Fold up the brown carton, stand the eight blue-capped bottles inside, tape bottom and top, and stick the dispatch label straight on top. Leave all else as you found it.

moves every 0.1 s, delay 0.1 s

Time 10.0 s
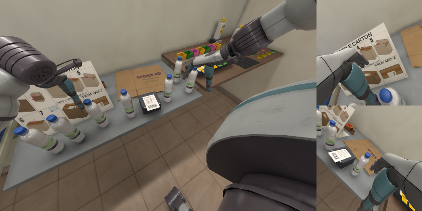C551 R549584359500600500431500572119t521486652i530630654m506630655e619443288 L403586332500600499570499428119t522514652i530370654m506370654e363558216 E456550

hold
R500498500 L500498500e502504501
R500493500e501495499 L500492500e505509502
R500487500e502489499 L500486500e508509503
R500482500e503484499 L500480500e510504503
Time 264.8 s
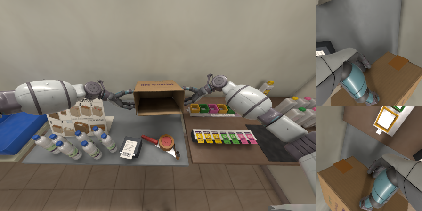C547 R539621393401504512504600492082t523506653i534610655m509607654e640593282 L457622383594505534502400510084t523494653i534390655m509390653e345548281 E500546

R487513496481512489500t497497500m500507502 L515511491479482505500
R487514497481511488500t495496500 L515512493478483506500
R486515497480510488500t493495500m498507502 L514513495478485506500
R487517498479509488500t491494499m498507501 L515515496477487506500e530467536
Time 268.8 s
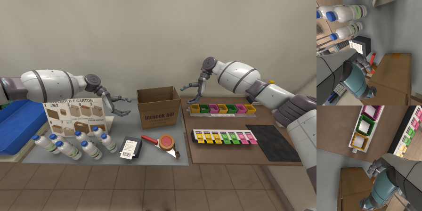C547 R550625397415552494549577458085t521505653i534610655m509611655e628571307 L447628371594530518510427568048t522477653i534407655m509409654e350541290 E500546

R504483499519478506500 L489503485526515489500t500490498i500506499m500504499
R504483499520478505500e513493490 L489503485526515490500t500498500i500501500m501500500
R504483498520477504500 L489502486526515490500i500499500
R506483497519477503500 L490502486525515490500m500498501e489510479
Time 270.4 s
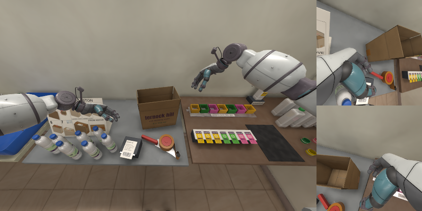C546 R564600389459582461494541591085t521505653i534610655m509611655e647563289 L430628344581540456490436424044t522474653i534410655m509409655e332550253 E500546

R510486495518477493500 L494496486524517507500
R509488495518477492500 L494498486522519508500
R510489496518478491500 L495498486520520510500
R510488497518478491500 L495496487520520511500
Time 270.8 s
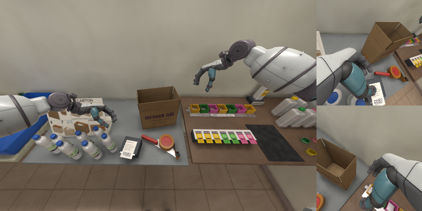C546 R569596388481595475465517592085t521505653i534610655m509611655e651561284 L426628338562564455473463411044t522474653i534410655m509409655e330548246 E500546

R509489497517479491500 L495497487520521512500
R508491497514482492500 L495497486520521512500
R506493498510487494500 L495497485520521512500
R504495499507492496500 L496498485520521511500
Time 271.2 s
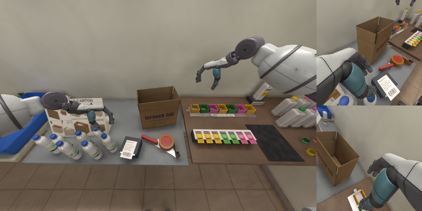C547 R573591388498600495441502581085t521505653i534610655m509611655e655559279 L423627332535586463451484415044t522474653i534410655m509409655e329546241 E500546

R502498500504496498500 L496499484520520511500
L495499484519520512500
L495498485518519511500
L496499487516517509500
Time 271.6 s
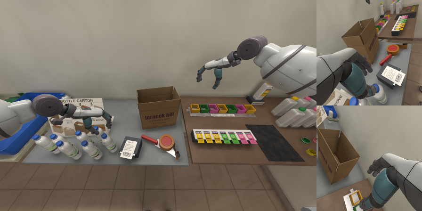C547 R574591388500600501436500577085t521505653i534610655m509611655e656559277 L420627326510598484428496430044t522474653i534410655m509409655e328544233 E500546

L497500490512512507500
L498500494508508505500
L499500497
hold
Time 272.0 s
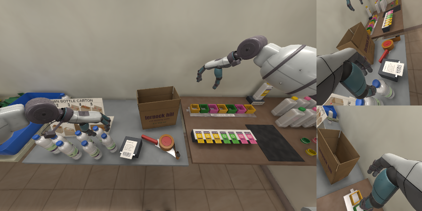C546 R574590388500600501437500577085t521505653i534610655m509611655e656559277 L418627323499600500418499443044t522474653i534410655m509409655e327543227 E500546

hold
hold
hold
L500504499
L500510499
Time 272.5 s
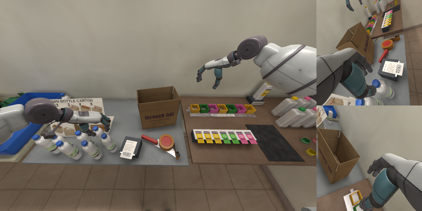C547 R574591388500600500437500577085t521505653i534610655m509611655e656559277 L418627323500600499418499443044t522474653i534410655m509409655e327543226 E500546

L500516499500501500500
L500519499t500497500i500502500m500502500
L500519499t500494500i500506500m500506500
L499517498
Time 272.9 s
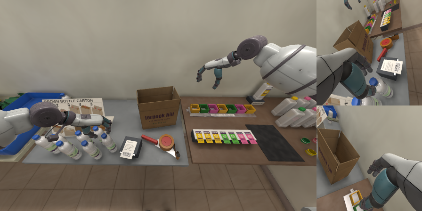C547 R574591388500600500437500577085t521505653i534610655m509611655e656559277 L418633323500600499417499444043t522473653i534410655m509410655e327544228 E500546

L499511499t500495500i500506500m500506500
L500505499t500496500i500506500m500506500
L500501500t500496500i500506500m500506500
Lt499496500i500506500m500501500
